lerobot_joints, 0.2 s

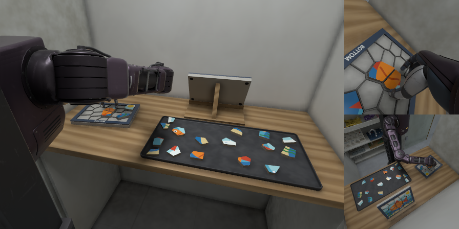R joints 69 31 -80 74 99 -55 -45, 550 -40 871, 1 2 -100, 20 98 2, 33, tips 13 8 105, 13 70 106, 5 37 62, -8 34 55, -18 33 50. Torso joints 669. Base. Camera -299 -332 1307, 87 -1 -50, -1 -100 0
{"j1.pos": 68.7, "j2.pos": 30.8, "j3.pos": -79.8, "j4.pos": 74.3, "j5.pos": 98.9, "j6.pos": -54.5, "j7.pos": -45.4, "grip.pos": 41, "thumb_x.pos": 12.8, "thumb_y.pos": 7.7, "thumb_z.pos": 104.5, "index_x.pos": 12.6, "index_y.pos": 70.5, "index_z.pos": 105.6, "middle_x.pos": 5.3, "middle_y.pos": 36.7, "middle_z.pos": 62.4, "ring_x.pos": -8.2, "ring_y.pos": 34.1, "ring_z.pos": 55.2, "little_x.pos": -18.2, "little_y.pos": 32.9, "little_z.pos": 49.6, "t1.pos": 668.5, "forward.pos": 0.0, "left.pos": 0.0, "turn_left.pos": 0.0}

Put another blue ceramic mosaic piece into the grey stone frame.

{"j1.pos": 70.3, "j2.pos": 39.4, "j3.pos": -82.1, "j4.pos": 84.3, "j5.pos": 97.8, "j6.pos": -51.4, "j7.pos": -37.9, "grip.pos": 36, "thumb_x.pos": 12.7, "thumb_y.pos": 10.4, "thumb_z.pos": 104.5, "index_x.pos": 12.6, "index_y.pos": 68.5, "index_z.pos": 105.6, "middle_x.pos": 5.4, "middle_y.pos": 36.7, "middle_z.pos": 62.6, "ring_x.pos": -8.2, "ring_y.pos": 34.1, "ring_z.pos": 55.3, "little_x.pos": -18.1, "little_y.pos": 32.9, "little_z.pos": 49.7, "t1.pos": 668.8, "forward.pos": -0.1, "left.pos": 0.1, "turn_left.pos": 0.0}
